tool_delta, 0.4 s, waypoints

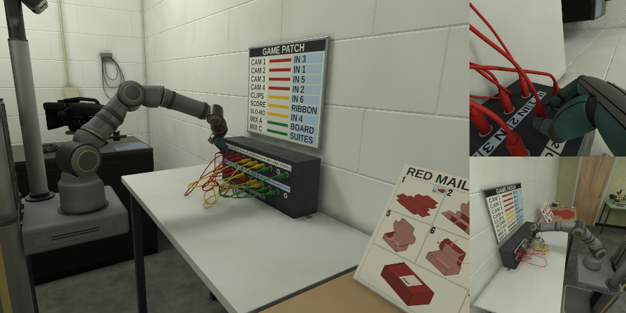R -23 309 1332, 60 78 17, -51 20 84, 2, tips 15 32 103, 14 56 106, 5 38 52. Base. Camera 459, 0 24 97, 100 -1 0

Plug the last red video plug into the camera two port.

R500503500500500500509t500492500i500507500m500500503 B500500500
